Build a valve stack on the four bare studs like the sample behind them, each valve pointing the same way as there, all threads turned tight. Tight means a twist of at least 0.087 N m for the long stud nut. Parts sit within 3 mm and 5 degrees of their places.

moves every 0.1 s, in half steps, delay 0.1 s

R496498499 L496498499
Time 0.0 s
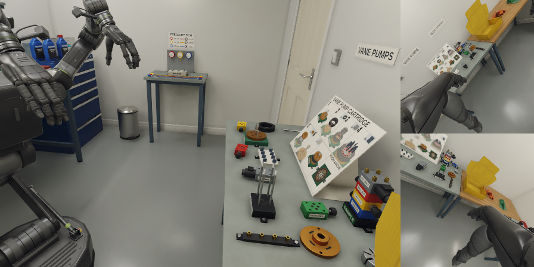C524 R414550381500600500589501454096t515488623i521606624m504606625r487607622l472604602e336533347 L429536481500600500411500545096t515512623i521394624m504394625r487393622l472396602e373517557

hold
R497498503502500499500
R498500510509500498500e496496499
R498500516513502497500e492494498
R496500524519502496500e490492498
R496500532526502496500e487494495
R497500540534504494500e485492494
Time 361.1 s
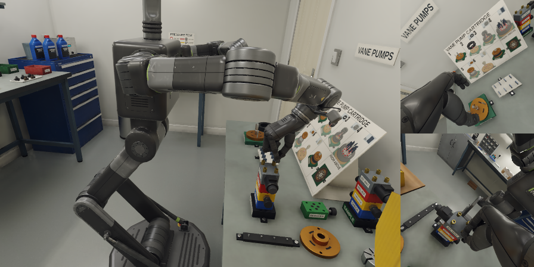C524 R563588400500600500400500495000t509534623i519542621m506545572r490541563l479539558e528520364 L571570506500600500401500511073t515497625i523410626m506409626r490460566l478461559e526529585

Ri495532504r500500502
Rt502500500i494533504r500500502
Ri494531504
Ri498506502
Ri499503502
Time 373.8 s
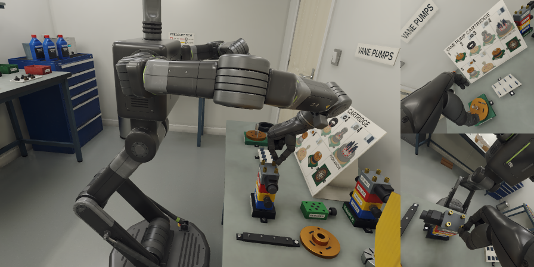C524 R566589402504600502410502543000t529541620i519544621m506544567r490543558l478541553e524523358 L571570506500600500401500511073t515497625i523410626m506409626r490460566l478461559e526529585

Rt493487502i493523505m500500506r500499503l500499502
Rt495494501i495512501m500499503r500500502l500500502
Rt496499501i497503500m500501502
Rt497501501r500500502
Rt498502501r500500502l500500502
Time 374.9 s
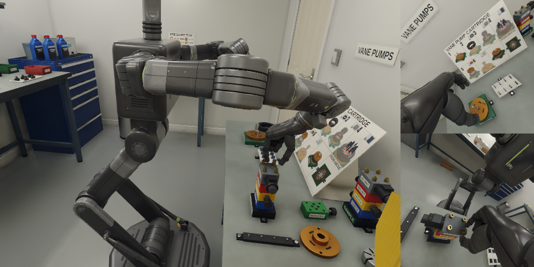C524 R563588401501600500410500543013t516529624i514570628m507544574r490540566l479540560e523523358 L570570506500600500401500511073t515497625i523410626m506409626r490460566l478461559e526529585

R498476500
R498480501
hold
hold
hold
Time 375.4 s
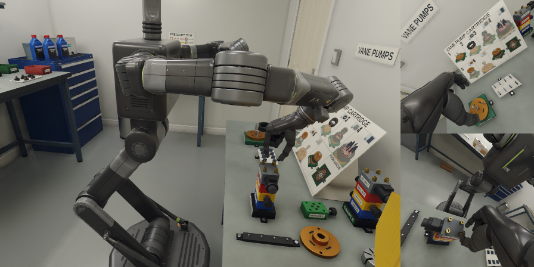C524 R563584401500600500409500543012t515530625i514570628m507544574r490540566l479540560e522521357 L570570506500600500401500511073t515497625i523410626m506409626r490460566l478461559e526529585

R490500500500490500500
R479500501500480500500
R462502503500470500500t500501500e493494494
R452506503498468500500e490490491
R461516501498474500500
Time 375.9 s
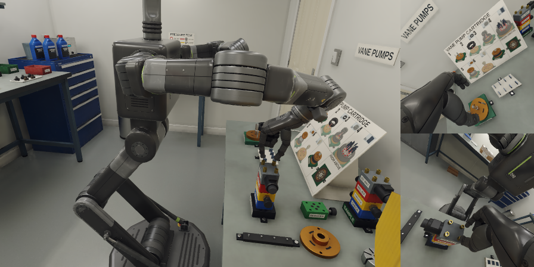C524 R558585401500600500404500530011t515530625i514570628m507544574r490540566l479540560e522521357 L571569506500600500401500511073t515497625i523410626m506409626r490460566l478461559e526529585

R479522501500486500500
R494520501500494500500
R500514500
hold
hold
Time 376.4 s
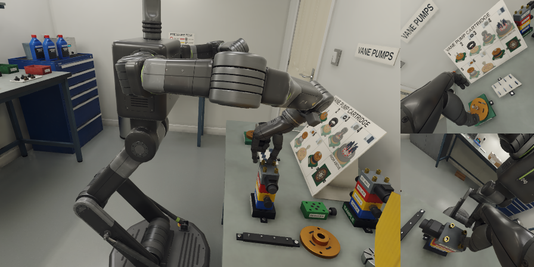C524 R555589401500600500402500520011t516531625i514570628m507544574r490540566l479540560e521522356 L571570506500600500401500511073t515497625i523410626m506409626r490460566l478461559e526529585

hold
hold
hold
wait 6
R496498499502504500500t500505500i499490500
R496498501502508500500
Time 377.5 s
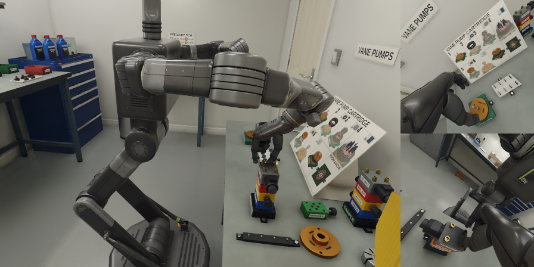C524 R555589401500600500402500521009t516532625i514568628m507544574r490540566l479540560e521522356 L571570506500600500401500511073t515497625i523410626m506409626r490460566l478461559e526529585

R496498501502512500500t500505500i499489499
R498498501500510500500t499505500i499492498
Rt500503499i500492498
R498498500500502500500t501513495i502482494m500500498r500500498l500500498
Rt502524489i504471487m500500497r500500497
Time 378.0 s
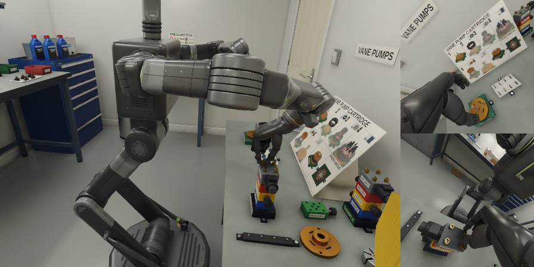C524 R555589401500600500404500527000t515536625i516556627m507544574r490540565l479540559e521522355 L570570506500600500401500511073t515497625i523410626m506409626r490460566l478461559e526529585

Rt503530485i506466482m500500497r500500497l500500497
Rm500500497r500500497
Rt505529486i504467482m500500497r500500497l501500498
Rt507529486m500500497r500500497l501501498
Ri505467483m500500497r500500497l501501498
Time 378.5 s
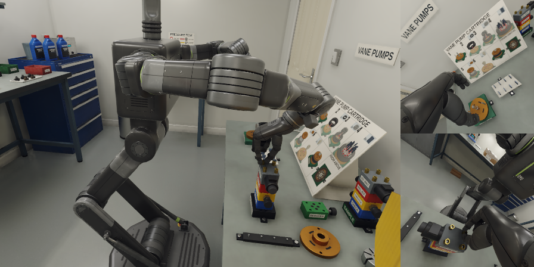C524 R555589401500600500404500527000t512537624i518554626m507544569r490540561l479540555e521522355 L570570505500600500401500511073t515497625i523410626m506409626r490460566l478461559e526529585

Ri505468483
R498496501500506500500t509529486i505467483m500500497r500501497l500500498
R498496501500514500500
R498498500500520500500t509530486i506466483m500500497l500500498
R500498500500522498500
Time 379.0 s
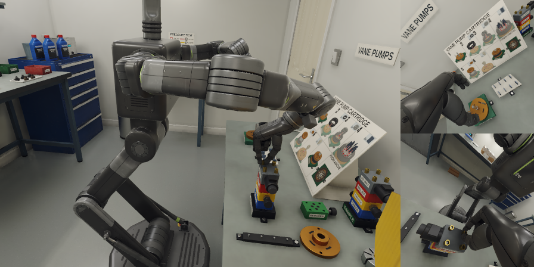C524 R555589401499600500405499532000t514536624i517554626m507544565r491541557l479540553e520522355 L571570505500600500401500511073t515497625i523410626m506409626r490460566l478461559e526529585

R498498500500524498500m500501498r499501499l500501499
R498498500500524498500e489496487
R500498498500524500500
R500498498498524500500t507530486i506467483r500502499
R499498498500524500500
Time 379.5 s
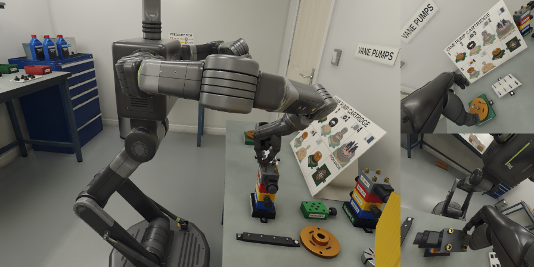C524 R555589401499600500414499552000t515536624i517554626m507545563r490542556l478541551e517523352 L570570506500600500401500511073t515497625i523410626m506409626r490460566l478461559e526529585

R499498498500524498500
R499498498500524500500
R499498498498524500500
R499498498500524500500
R499498498500524498500e482496488 Le500498500
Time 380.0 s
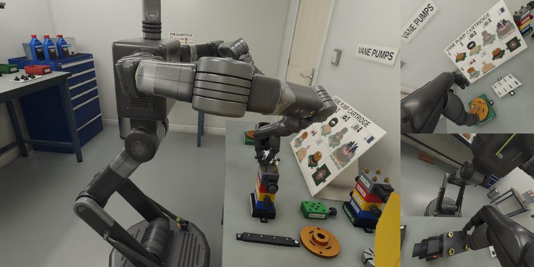C524 R555589402500600500426500567000t516536624i517554626m507545563r490543556l478542551e513523348 L570570506500600500401500511073t515497625i523410626m506409626r490460566l478461559e526529585

R499498498500524500500
R499498498500524500500
R499498498500524500500
R499498498500524498500
R497498495498524500500
